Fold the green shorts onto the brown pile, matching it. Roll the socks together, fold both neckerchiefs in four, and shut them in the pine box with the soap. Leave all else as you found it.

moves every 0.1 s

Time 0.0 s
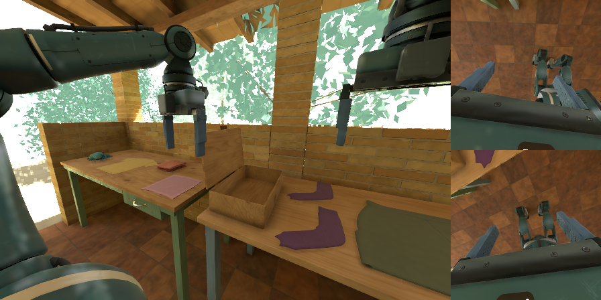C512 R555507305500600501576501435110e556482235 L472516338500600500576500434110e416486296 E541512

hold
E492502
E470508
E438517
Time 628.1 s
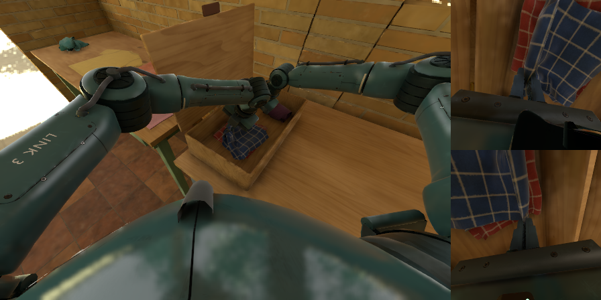C552 R520603389466588533428453551003e589533318 L500602363471589534574543449008e453535309 E492552

R493512507502500501500 L493513505501500502500
R495508504 L495508504
R498504502 L497504502
hold
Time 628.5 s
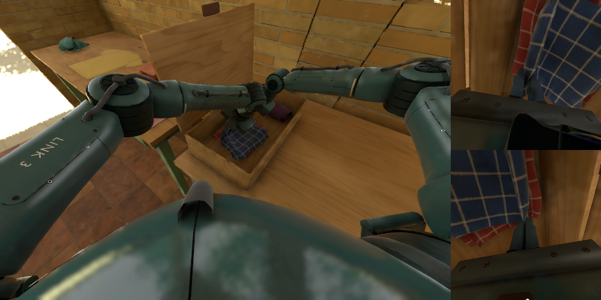C552 R518606390466587534428452550003e586535319 L498606365470589535574545449008e453537309 E492552

hold
hold
R498502500500500501500 L497501500501499501500
R495503501 L494503501
R492506501501500502500 L490506502502500502500
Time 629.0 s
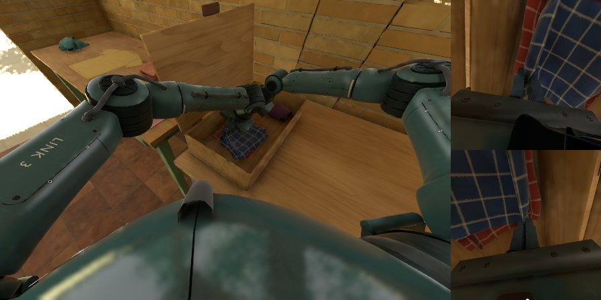C552 R516606391464587534429451550003e586536319 L497607365468588535574546451008e452537309 E492552

R490508501501500503500 L488507502503500503500
R491510500501500503500 L487509502503500504500
R492510500502499503500 L488510503502500503500
R494508500 L491508502501500502500
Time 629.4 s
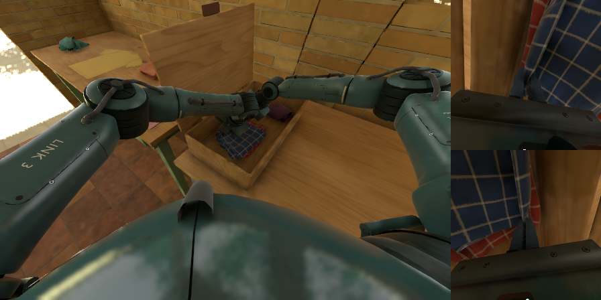C552 R513611390460585536431447549003e584539320 L491611366464585539571551452008e450539309 E492552

R496506501501500501500 L494505501501499502500
R498503501501500501500 L497503501
hold
hold
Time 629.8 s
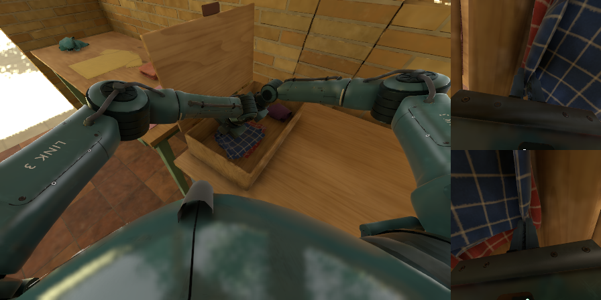C552 R512612391459584536431446548003e584540320 L490612367463584539571553453008e450540309 E492552

hold
R499499501500500500507 L499499500500500500510
R498499502500501500515 L498499501500500500509
R497499502 L497499502
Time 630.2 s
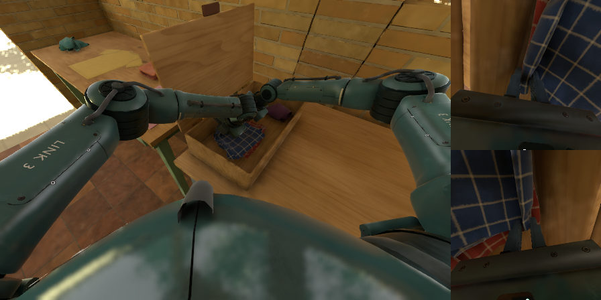C552 R511611391459584537432446549018e583540320 L490612367463584539571553453017e450540309 E492552

R497499502500500500509 L498499502500500500508
R497499502 L498498502
R497499502 L498498502
hold
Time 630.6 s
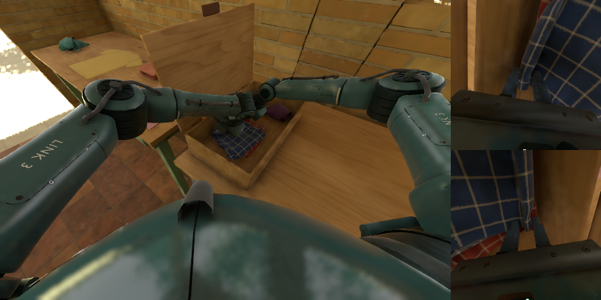C552 R510611392459584536432446549026e582540320 L489611368463584539571553453025e449540309 E492552

hold
hold
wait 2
R496497503 L497498503
R492493506501500501500 L494494504501500501500
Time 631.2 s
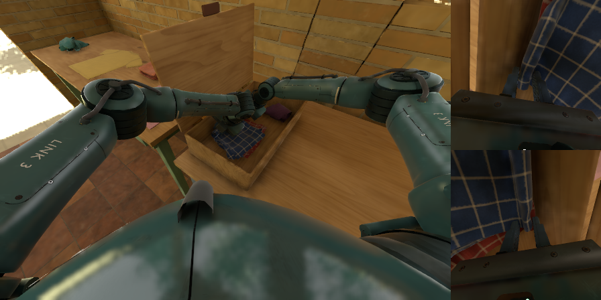C552 R509610393459584537432445549026e581540321 L488610369463584539571553453025e449540309 E492552

R494486505e497493502 L496486503501500500500
R499479501500500500500e501486501 L500479500e496486501
R503475498498500499500e502490501 L503474497499501498500e495482501
R504474497497500498503e503485499 L504473496498501497503e494482500
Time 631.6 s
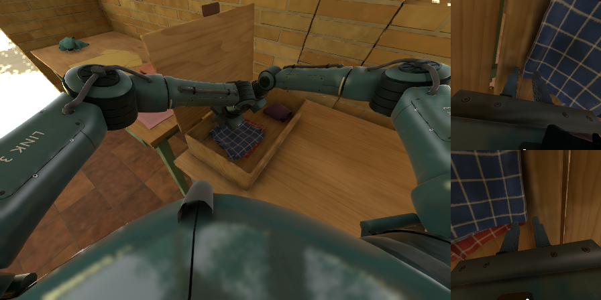C552 R509601393460584536431446549026e581537321 L488601368464585539571552453025e446534310 E492552

R506476497497500498500 L504475495498500497500
R506474497496500498500 L504476493498500497500
R508475497496500498500 L504475491499500496500
R510475497496500498500 L504476489499500496500
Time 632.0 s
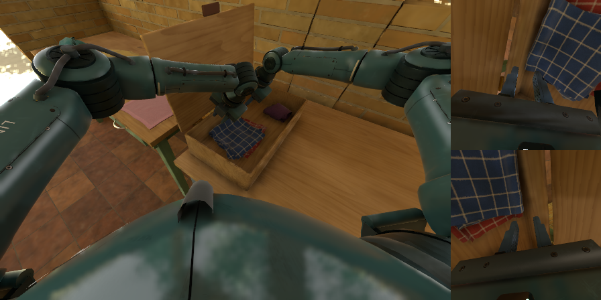C552 R512590392462587531430451552029e583530320 L490590365469587538574547451028e443528310 E492552

R511477497496500498500 L504476488498500496500
R512477497496500498500 L505477488498501496500
R510482497497500498500 L504482490
R507487498 L503488492499500498500
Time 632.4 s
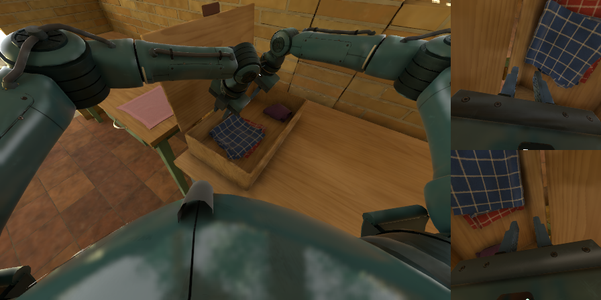C552 R516582391465590527428456554029e585526319 L492582360473589536575543450028e439523309 E492552

R504495499499500499500
L499499499
hold
R500500500 L500500500
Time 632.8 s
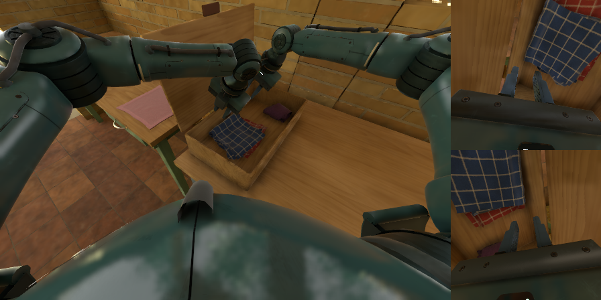C552 R517581390465590526428456554029e585526319 L492581359474590536576542450028e438522309 E492552

B499499500
B497497498
B493493496
B487487493
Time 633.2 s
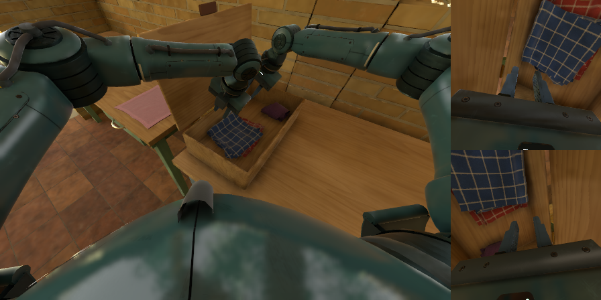C552 R517581390465590526428457554029e585526319 L492581359474590536576542450028e437522309 E492552

B481481490
B476476488
B472472486
B469469484
